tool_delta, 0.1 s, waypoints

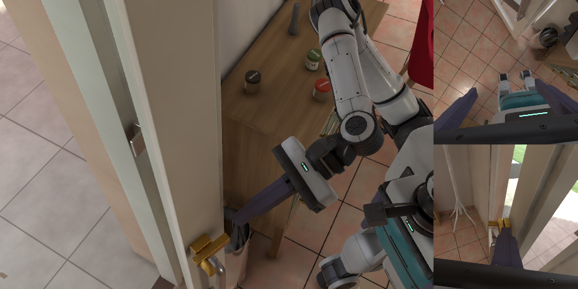R 28 679 318, -78 52 -34, -42 -3 91, 0. L 269 657 229, 0 100 0, -25 0 97, 128. Camera 1946, -2 81 58, 100 2 0

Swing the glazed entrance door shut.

R513497518500510500500 L500500500500500500500
